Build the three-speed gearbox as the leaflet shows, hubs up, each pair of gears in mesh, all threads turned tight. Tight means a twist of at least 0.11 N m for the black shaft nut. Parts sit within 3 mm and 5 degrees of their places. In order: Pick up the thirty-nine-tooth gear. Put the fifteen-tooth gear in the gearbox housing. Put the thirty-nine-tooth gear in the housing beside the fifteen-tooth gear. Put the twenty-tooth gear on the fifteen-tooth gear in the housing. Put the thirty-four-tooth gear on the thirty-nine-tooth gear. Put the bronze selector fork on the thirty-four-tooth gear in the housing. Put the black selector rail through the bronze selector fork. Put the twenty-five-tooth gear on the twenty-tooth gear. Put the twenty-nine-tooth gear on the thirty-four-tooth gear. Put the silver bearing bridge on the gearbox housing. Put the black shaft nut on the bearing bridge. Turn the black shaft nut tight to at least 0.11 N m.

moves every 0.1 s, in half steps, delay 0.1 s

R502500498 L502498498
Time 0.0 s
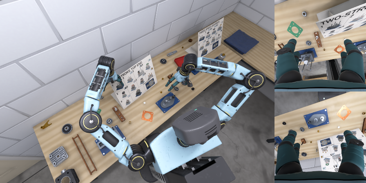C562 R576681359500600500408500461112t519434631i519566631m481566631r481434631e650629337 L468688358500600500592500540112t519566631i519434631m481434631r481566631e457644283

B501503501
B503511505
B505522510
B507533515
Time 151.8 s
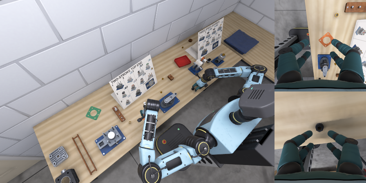C562 R650754394500600500587500549036t519474631i519526631m481526631r481474631e724681387 L530711309500600500439500579053t519535631i519465631m481465631r481535631e524669234

R498544498500502500500
R500536498
R502526498
hold
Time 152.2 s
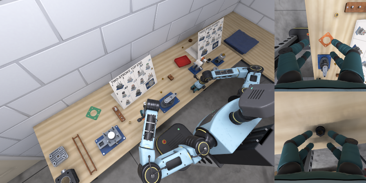C562 R649761394500600500588500548036t519474631i519526631m481526631r481474631e722683388 L529711309500600500439500579053t519535631i519465631m481465631r481535631e524669234

hold
R500502498
Rt500510500i500491500m500490500r500510500
Rt500513500i500488500m500488500r500512500
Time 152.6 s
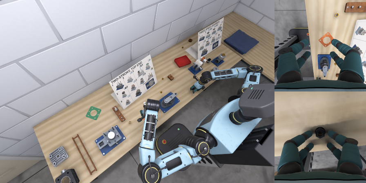C562 R649762394500600500588500548036t519474631i519526631m481526631r481474631e722683388 L529711309500600500439500579053t519535631i519465631m481465631r481535631e524669234

Rt500513500i500488500m500488500r500512500
Rt500505498i500494498m500493498r500506498
Rt500511495i500483493m500485494r500515494
Rt500517491i500473486m500477487r500523487
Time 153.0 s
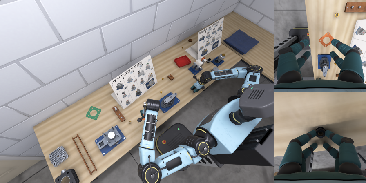C562 R649762394500600500588500548018t519484632i519518632m481514631r481486630e722683388 L529711309500600500439500579053t519535631i519465631m481465631r481535631e524669234

R502498500t500518491i500471485m500478487r500522487
R502492500m500484491r500516491
R502486500t500518492i500470484m500484491r500516491
R500480498m500483490r500517490
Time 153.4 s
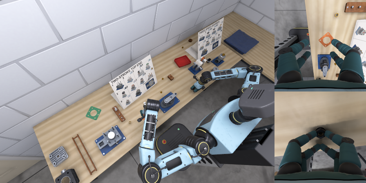C562 R649761394500600500588500548016t519485630i519517631m481505627r481495626e722683388 L529711309500600500439500579053t519535631i519465631m481465631r481535631e524669234

R500476498t500518492i500469483
R502472498
R502472500
hold
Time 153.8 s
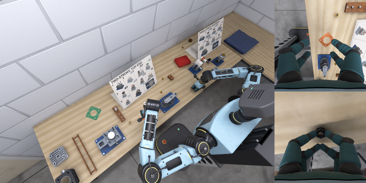C562 R649758394500600500588500548016t519485630i519517631m481505627r481495626e723682388 L529711309500600500439500579053t519535631i519465631m481465631r481535631e524669234

hold
hold
hold
R500484498500488500500
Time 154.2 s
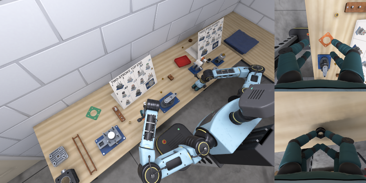C562 R649756394500600500588500548016t519485630i519517631m481505627r481495626e723681388 L529711309500600500439500579053t519535631i519465631m481465631r481535631e524669234

R496468496500476500500
R487448491502460500500
R475436486502448500500
R452432477502432500500e464494528
